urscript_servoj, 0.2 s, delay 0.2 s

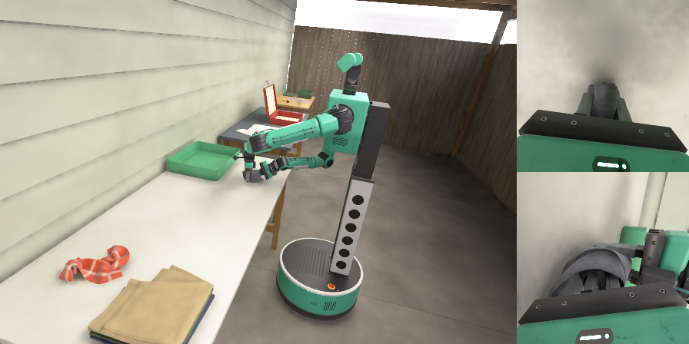R joints 4 6 -47 98 -30 -43 122, 538 61 41, 83 31 -47, 37 33 87, 9. L joints 69 22 -103 85 71 -68 -91, 565 73 22, 0 0 -100, 35 -94 0, 29. Torso joints 758. Base. Camera 76 1769 845, 22 -89 -40, -95 -28 10
servoj([0.0711, 0.1022, -0.8213, 1.7023, -0.5156, -0.7426, 2.1221]) # right
rq_move(235) # right
servoj([1.2042, 0.3856, -1.8061, 1.4775, 1.2431, -1.1832, -1.5900]) # left
rq_move(188) # left
set_torso([0.758])
set_base([0.000, 0.000, 0.0000])

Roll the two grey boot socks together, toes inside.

servoj([0.0619, 0.1075, -0.8225, 1.7174, -0.5187, -0.7423, 2.1190]) # right
rq_move(233) # right
servoj([1.2035, 0.3849, -1.8060, 1.4785, 1.2427, -1.1823, -1.5882]) # left
rq_move(211) # left
